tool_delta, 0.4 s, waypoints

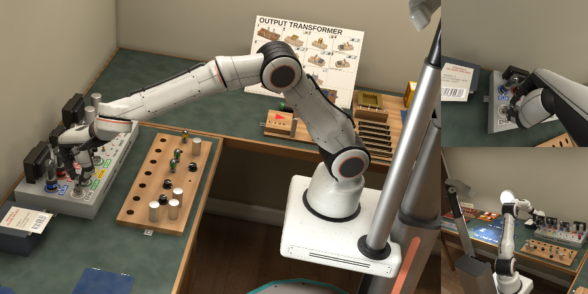R -307 1033 1254, -1 100 2, -76 -3 65, 6, tips 21 45 176, 23 81 178, 10 64 89, -14 61 80, -31 59 72. Base. Camera 1152, 5 58 81, 100 -9 0

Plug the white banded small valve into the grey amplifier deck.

R500500502500500500494t504522493i503477491m500500500r500500500l501500500 B500500500
